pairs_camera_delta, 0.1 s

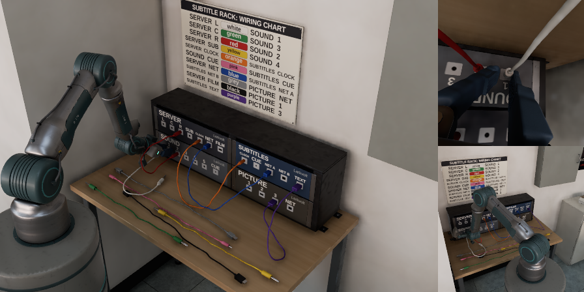R -229 10 2109, 45 8 89, -78 -45 44, 23. Base. Camera 1170, -1 -85 -52

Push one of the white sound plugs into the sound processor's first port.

position x=-1 y=+0 z=-1 rotation rx=+0.1 ry=+0.0 rz=-0.2 | base forward=+0 left=+0 turn_left=+0.0
